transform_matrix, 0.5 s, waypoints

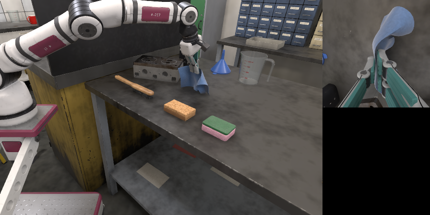R 471 -756 971, 24 -27 -93, -62 70 -36, 2. Camera -402 -585 1281, 86 -2 -50, -2 -100 1
matrix: -0.747 -0.619 0.241 0.471 -0.665 0.697 -0.269 -0.756 -0.002 -0.361 -0.933 0.971; gripper: 0.002

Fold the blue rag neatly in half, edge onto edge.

matrix: -0.748 -0.660 0.073 0.445 -0.664 0.743 -0.082 -0.718 0.000 -0.110 -0.994 0.968; gripper: 0.005
